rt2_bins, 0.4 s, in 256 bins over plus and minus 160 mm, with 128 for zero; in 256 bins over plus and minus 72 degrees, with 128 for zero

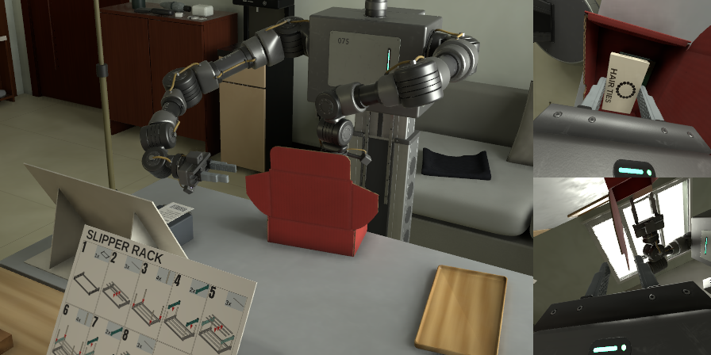R 563 -205 957, -14 99 0, -98 -14 15, 45. L 424 39 868, 0 0 -100, 99 14 0, 54. Base. Camera 2063 701 1684, -82 -43 -39, -47 88 1

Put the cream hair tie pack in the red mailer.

0 128 128 128 128 128 128 150 133 129 112 128 128 128 135 128 128 128
